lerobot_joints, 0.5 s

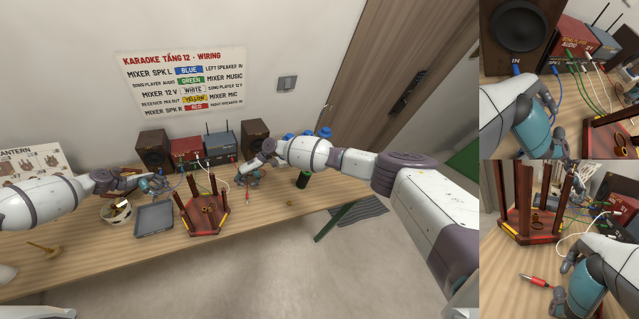R joints 76 33 -94 76 117 -56 -54, 627 -41 37, -28 1 -96, 5 100 0, 15, tips 24 34 133, 26 83 135, 9 54 93. L joints 55 71 -78 88 139 -38 -3, 572 368 76, -28 -80 -53, -93 9 35, 15, tips 24 -33 133, 26 -83 135, 9 -54 93. Torso joints 560. Base. Head 0 45. Camera 121 0 743, 71 0 -71, 0 -100 0
{"right_j1.pos": 75.8, "right_j2.pos": 32.6, "right_j3.pos": -94.0, "right_j4.pos": 76.4, "right_j5.pos": 116.6, "right_j6.pos": -55.7, "right_j7.pos": -54.5, "right_grip.pos": 12, "right_thumb_x.pos": 23.9, "right_thumb_y.pos": 33.6, "right_thumb_z.pos": 132.9, "right_index_x.pos": 25.6, "right_index_y.pos": 82.7, "right_index_z.pos": 134.9, "right_middle_x.pos": 8.7, "right_middle_y.pos": 54.5, "right_middle_z.pos": 93.0, "left_j1.pos": 54.7, "left_j2.pos": 71.3, "left_j3.pos": -78.0, "left_j4.pos": 87.6, "left_j5.pos": 139.4, "left_j6.pos": -37.9, "left_j7.pos": -2.9, "left_grip.pos": 13, "left_thumb_x.pos": 23.9, "left_thumb_y.pos": -33.2, "left_thumb_z.pos": 133.1, "left_index_x.pos": 25.6, "left_index_y.pos": -82.9, "left_index_z.pos": 135.3, "left_middle_x.pos": 8.8, "left_middle_y.pos": -54.4, "left_middle_z.pos": 92.7, "t1.pos": 560.4, "forward.pos": 0.0, "left.pos": 0.0, "turn_left.pos": 0.0, "pan.pos": -0.1, "tilt.pos": 44.9}

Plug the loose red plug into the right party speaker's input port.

{"right_j1.pos": 73.0, "right_j2.pos": 32.9, "right_j3.pos": -95.4, "right_j4.pos": 78.4, "right_j5.pos": 114.9, "right_j6.pos": -53.0, "right_j7.pos": -55.5, "right_grip.pos": 13, "right_thumb_x.pos": 23.7, "right_thumb_y.pos": 32.8, "right_thumb_z.pos": 133.6, "right_index_x.pos": 25.5, "right_index_y.pos": 82.6, "right_index_z.pos": 135.0, "right_middle_x.pos": 8.7, "right_middle_y.pos": 54.8, "right_middle_z.pos": 92.6, "left_j1.pos": 54.7, "left_j2.pos": 71.3, "left_j3.pos": -78.0, "left_j4.pos": 87.5, "left_j5.pos": 139.4, "left_j6.pos": -37.9, "left_j7.pos": -3.0, "left_grip.pos": 13, "left_thumb_x.pos": 24.0, "left_thumb_y.pos": -33.4, "left_thumb_z.pos": 133.1, "left_index_x.pos": 26.3, "left_index_y.pos": -83.3, "left_index_z.pos": 135.7, "left_middle_x.pos": 8.8, "left_middle_y.pos": -54.5, "left_middle_z.pos": 92.8, "t1.pos": 560.6, "forward.pos": 0.0, "left.pos": 0.0, "turn_left.pos": 0.0, "pan.pos": -0.1, "tilt.pos": 44.9}
